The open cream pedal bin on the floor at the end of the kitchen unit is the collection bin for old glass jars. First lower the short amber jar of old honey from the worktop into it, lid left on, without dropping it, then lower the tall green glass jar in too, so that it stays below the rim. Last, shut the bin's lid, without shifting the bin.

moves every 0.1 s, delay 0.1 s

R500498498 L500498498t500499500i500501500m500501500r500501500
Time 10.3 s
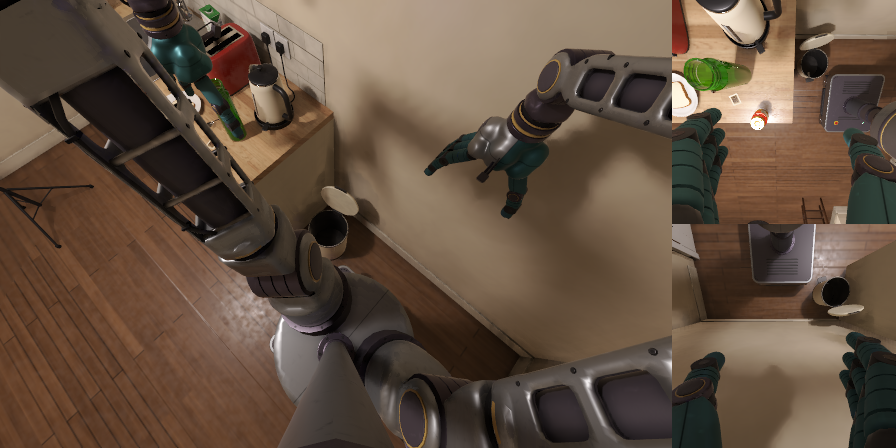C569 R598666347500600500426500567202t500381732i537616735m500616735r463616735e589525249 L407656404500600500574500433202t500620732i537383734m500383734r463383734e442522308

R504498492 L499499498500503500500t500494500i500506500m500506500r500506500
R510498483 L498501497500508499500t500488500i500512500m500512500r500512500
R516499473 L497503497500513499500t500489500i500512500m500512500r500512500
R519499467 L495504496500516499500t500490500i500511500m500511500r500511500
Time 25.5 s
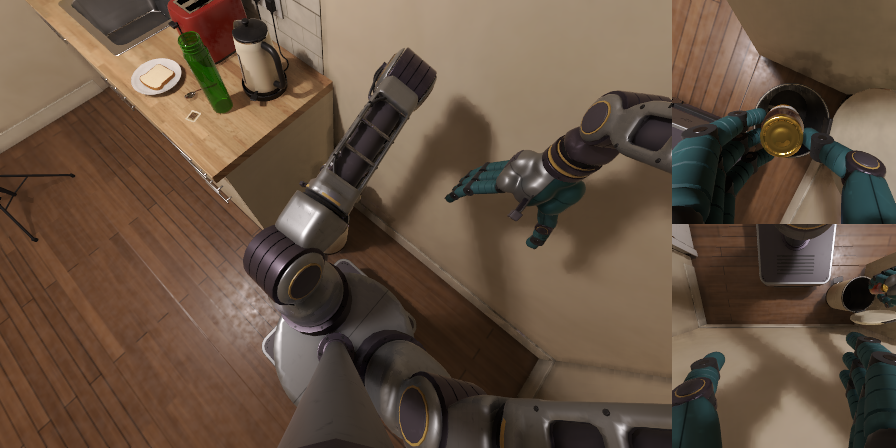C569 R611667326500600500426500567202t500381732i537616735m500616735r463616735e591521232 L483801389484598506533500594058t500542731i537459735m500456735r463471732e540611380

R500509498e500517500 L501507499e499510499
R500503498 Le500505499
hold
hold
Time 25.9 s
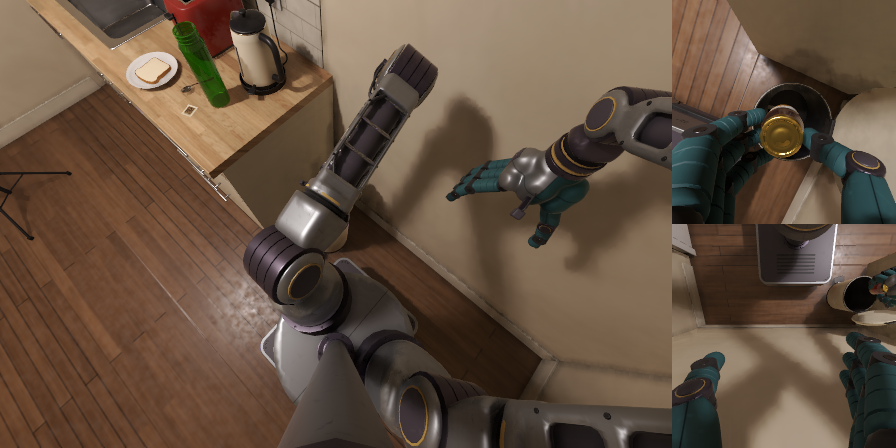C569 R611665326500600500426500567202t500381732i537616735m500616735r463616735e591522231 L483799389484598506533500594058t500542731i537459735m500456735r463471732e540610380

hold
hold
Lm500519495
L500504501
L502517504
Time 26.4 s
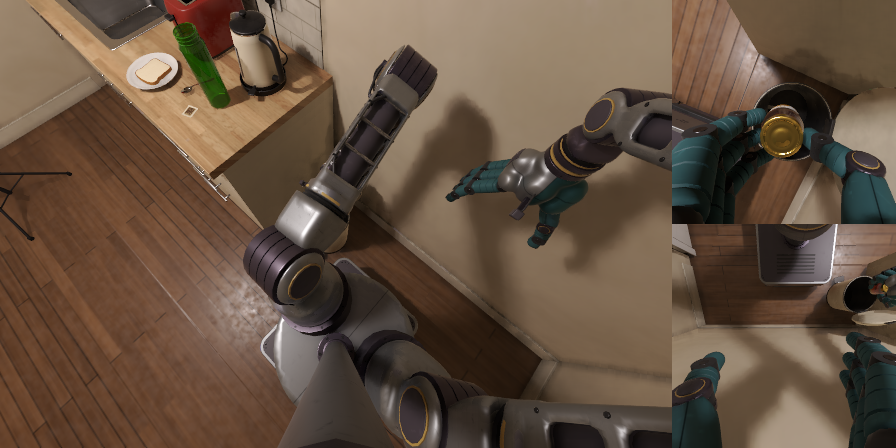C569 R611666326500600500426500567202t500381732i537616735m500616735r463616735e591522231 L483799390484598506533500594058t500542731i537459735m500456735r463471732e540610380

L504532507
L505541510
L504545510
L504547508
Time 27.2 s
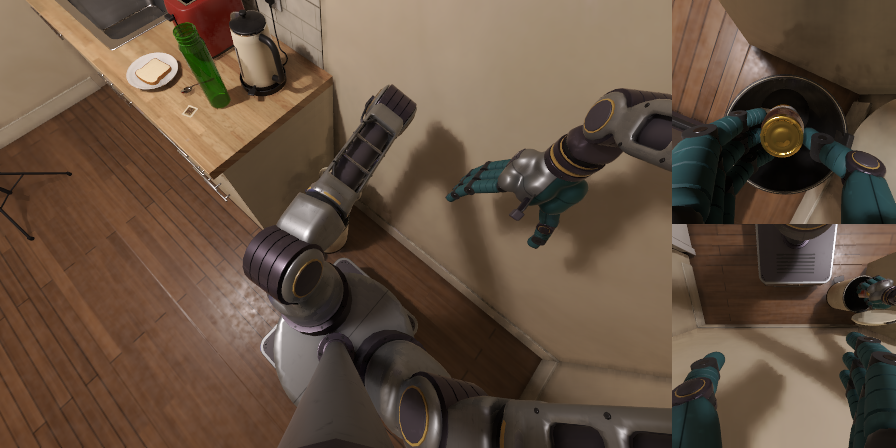C569 R611666326500600500426500567202t500381732i537616735m500616735r463616735e591522231 L485832395483598505533501594058t500542731i537459735m500456735r463471732e537641384

L501546499
L500546499
L500546499
L500546499
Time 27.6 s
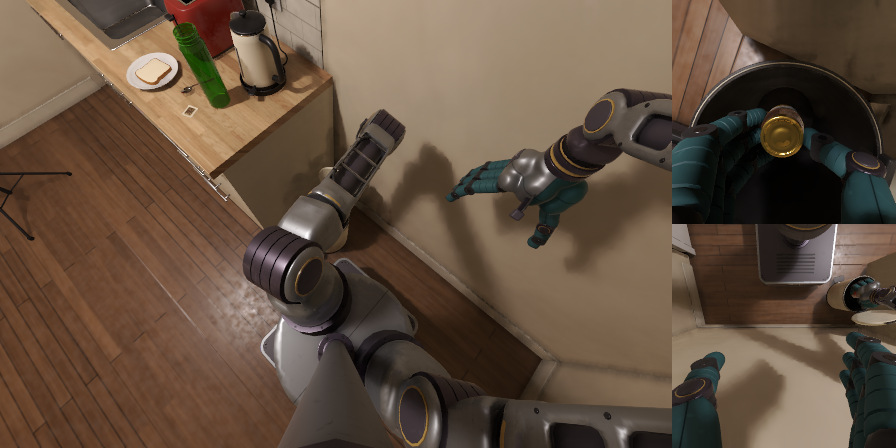C569 R611666326500600500426500567202t500381732i537616735m500616735r463616735e591522231 L486852395483598505533501594058t500542731i537459735m500456735r463471732e534660383

L501546500
L501546500
L500546500
L500546499
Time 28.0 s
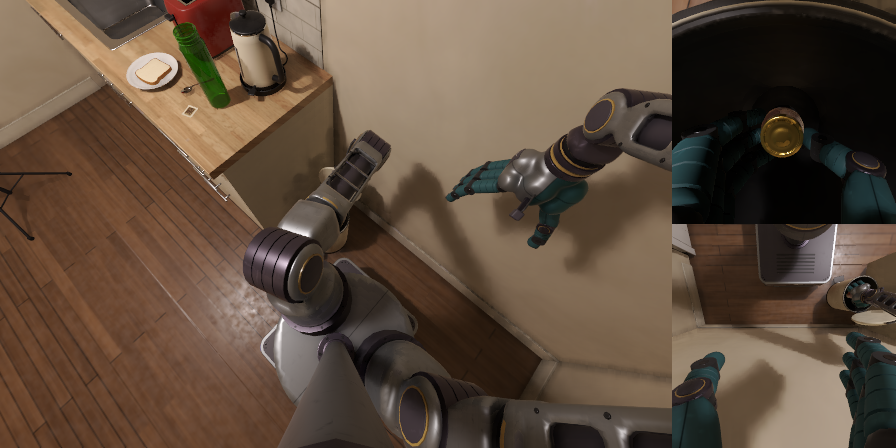C569 R611666326500600500426500567202t500381732i537616735m500616735r463616735e591522231 L486872395483598505533501594058t500542731i537459735m500456735r463471732e527679380

L500542499
L501537499
L501528500
L501520500
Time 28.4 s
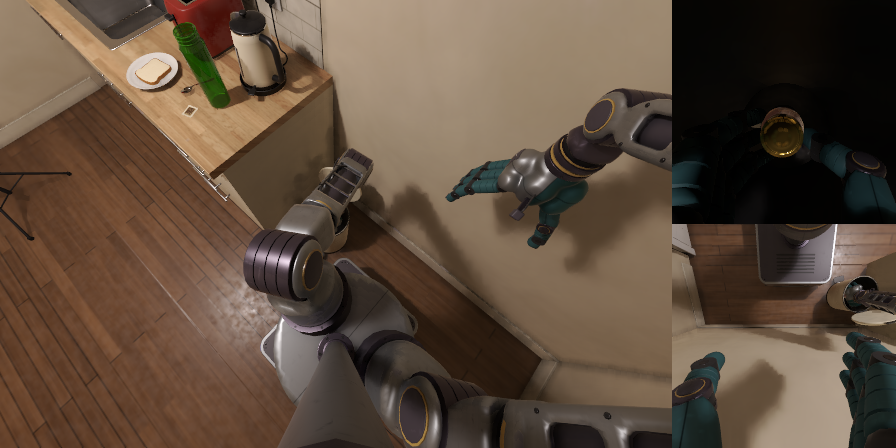C569 R611666326500600500426500567202t500381732i537616735m500616735r463616735e591522231 L485891395482598504533502594058t500542731i537459735m500456735r463471732e515695376

L501511500
L500503500
hold
hold
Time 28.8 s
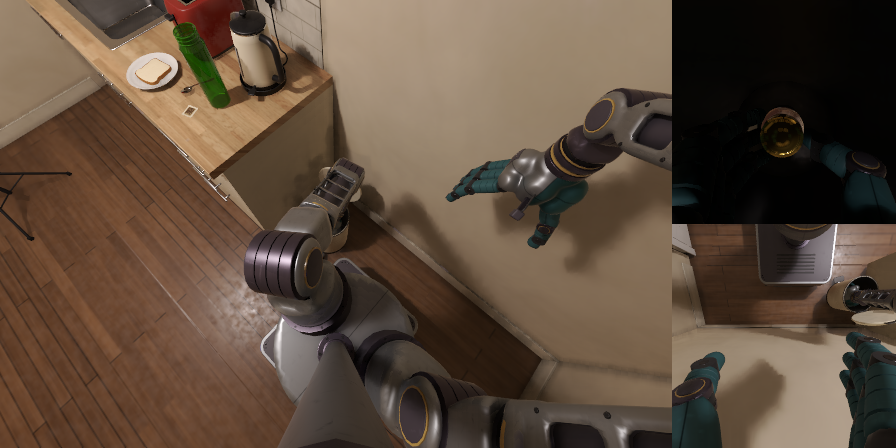C569 R611666326500600500426500567202t500381732i537616735m500616735r463616735e591522231 L486898395483598505533501594058t500542731i537459735m500456735r463471732e510702373

hold
hold
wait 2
L501497501
hold
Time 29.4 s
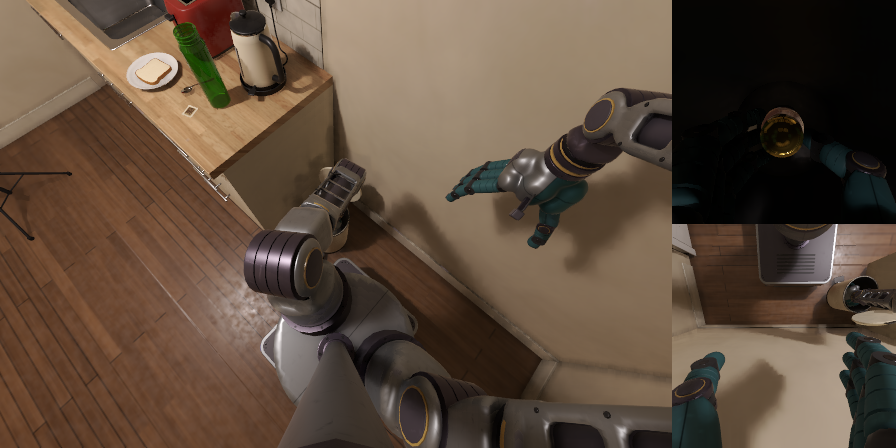C569 R611666326500600500426500567202t500381732i537616735m500616735r463616735e591522231 L486898395484599506533500594058t500542731i537459735m500456735r463471732e511702373

hold
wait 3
L500498500
L500500500
L500502499
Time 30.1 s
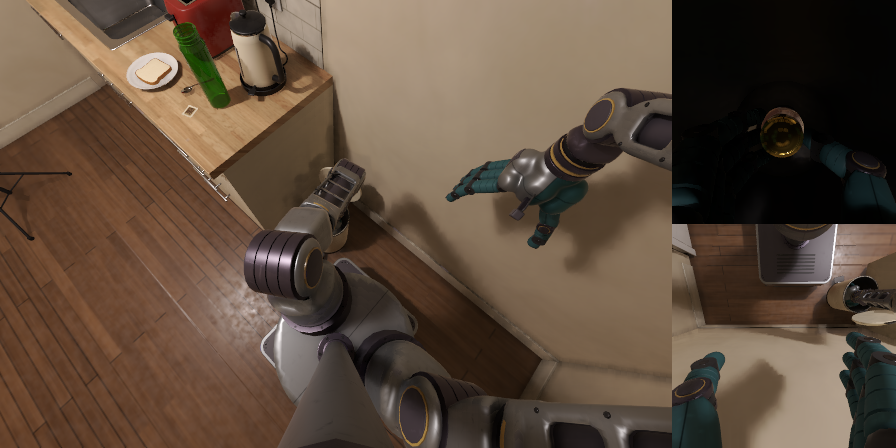C569 R611666326500600500426500567202t500381732i537616735m500616735r463616735e591522231 L486898395484598506533500594058t500542731i537459735m500456735r463471732e511703373

L500502500
L500502500
L500502500
L501503499
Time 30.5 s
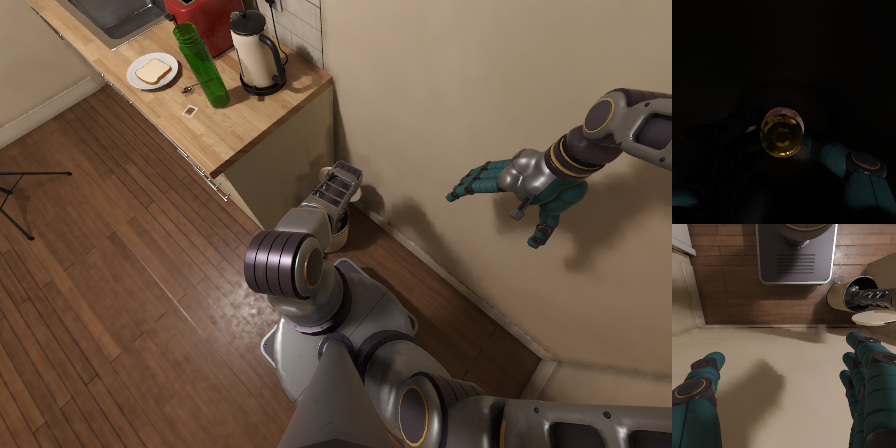C569 R611666326500600500426500567202t500381732i537616735m500616735r463616735e591522231 L486900395483598506533500594058t500542731i537459735m500456735r463471732e508705372

L500502499
L500502499
L500502501
L500496499
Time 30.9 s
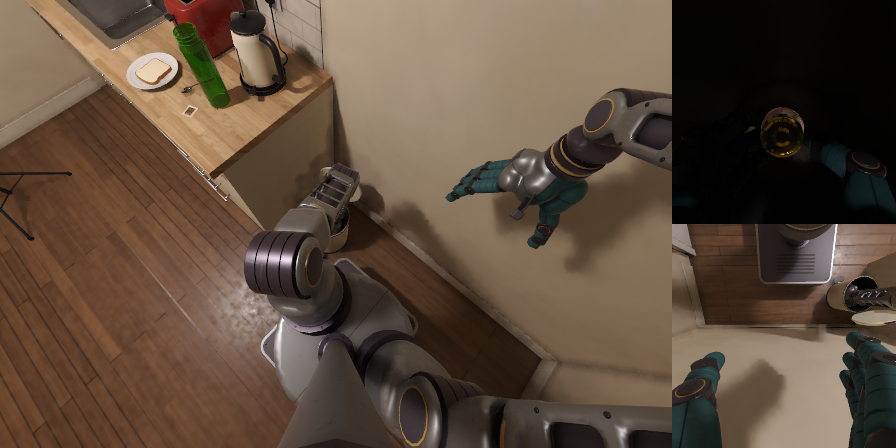C569 R611666326500600500426500567202t500381732i537616735m500616735r463616735e591522231 L486903395483598506533500594058t500542731i537459735m500456735r463471732e506707371

L500495499
hold
hold
hold
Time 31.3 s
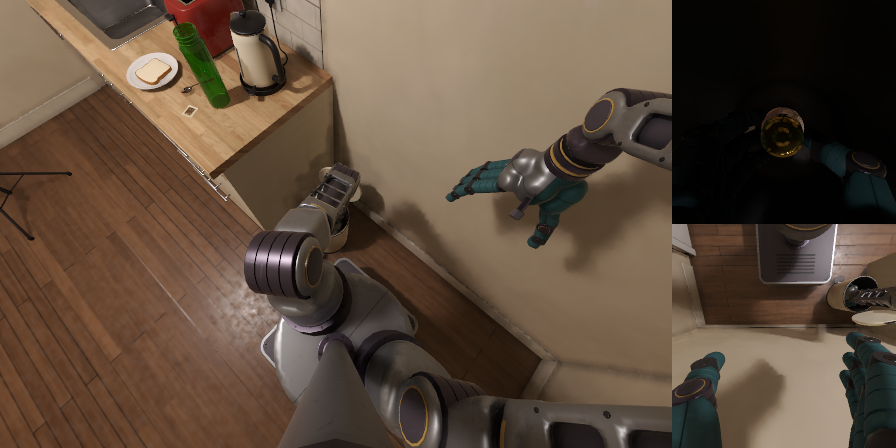C569 R611666326500600500426500567202t500381732i537616735m500616735r463616735e591522231 L486902395484599506533500594058t500542731i537459735m500457735r463471732e507707371

hold
L500498501t500487497i500509498m500513497
Lt500496499i500503499m500504499
Lt500501500i500499500m500499500r500499500
L501498499500500500500t500501500i500498500m500499500r500498500
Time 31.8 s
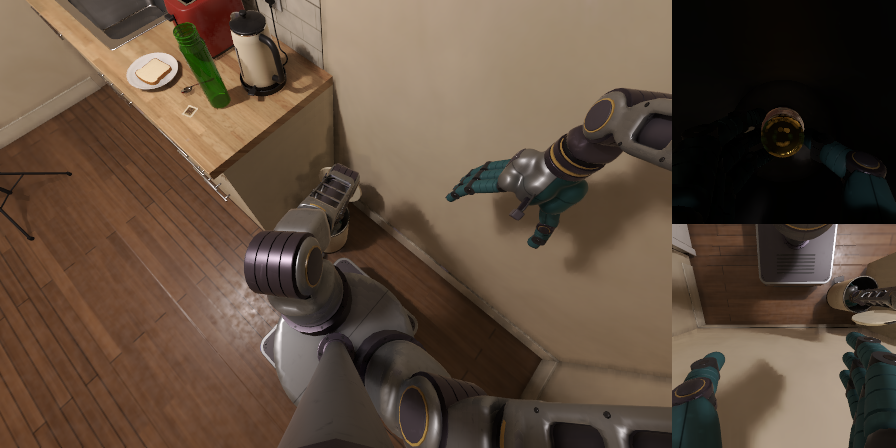C569 R611666326500600500426500567202t500381732i537616735m500616735r463616735e591522231 L486902395483598506533500594058t500543732i537459735m500456735r463471732e506707371

Lt500502500i500498500m500498500r500497500
Lt500502500i500498500m500498500r500497500
Lt500506500i500494500m500494500r500490501
Lt500507500i500493500r500485502
